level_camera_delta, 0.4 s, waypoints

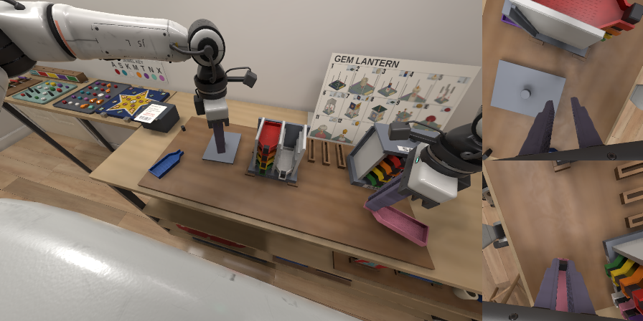R 334 377 171, -2 100 2, 65 0 76, 13. L -64 352 346, 0 100 0, 23 0 -97, 30. Base. Camera 1262, 0 78 63, 100 0 0

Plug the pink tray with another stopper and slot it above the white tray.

R419489491500415500487 L500500500 B500500500
